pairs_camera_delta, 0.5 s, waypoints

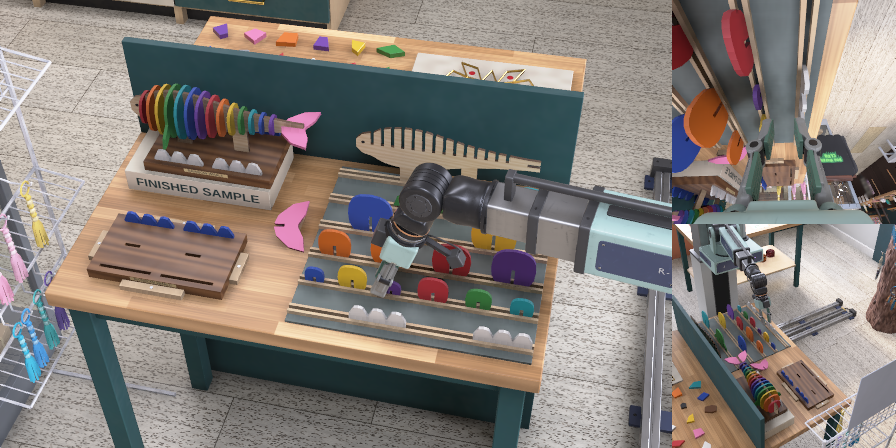R 79 96 1752, -27 63 73, -25 68 -69, 26. Base. Camera 1384, -4 -71 -70

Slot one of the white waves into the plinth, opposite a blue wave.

position x=-6 y=+47 z=+3 | base forward=+0 left=+0 turn_left=+0.0
